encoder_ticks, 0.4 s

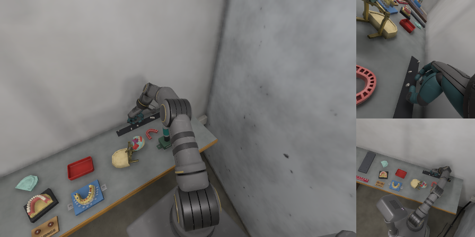R joints 29 63 18 57 24 62 -100, 590 -77 23, -1 0 -100, 38 92 0, 8, tips 14 24 91, 15 54 92, 5 36 62. Torso joints 537. Base. Head -39 48. Camera 2 108 688, 52 -43 -74, -63 -78 0
2375,2766,2248,2699,2323,2755,913,8,14,24,91,15,54,92,5,36,62,537,0,0,2048,1603,2589

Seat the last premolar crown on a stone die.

2375,2789,2250,2703,2320,2737,892,9,14,24,91,15,54,92,5,36,62,537,0,0,2048,1604,2589
